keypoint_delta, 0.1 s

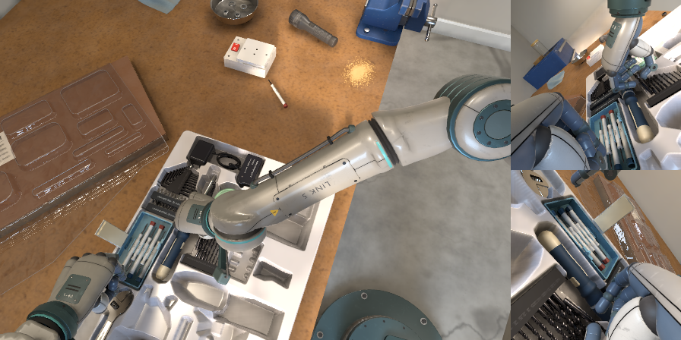R -119 675 196, 9 99 14, -95 5 30, 1, tips 18 33 104, 18 62 104, 7 36 86, -8 31 78, -18 32 70. L -253 617 90, 3 99 17, -20 17 -96, 0, tips 22 -45 80, 18 -50 119, 6 -36 86, -9 -32 78, -20 -32 71. Camera 738, -2 90 44, 100 2 0

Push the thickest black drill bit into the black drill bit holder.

R499503499496499502504499499t500500501i500500500m500500500r500499499l500500500 L500500500t499500500i500500500m500500501r500500500l500500500
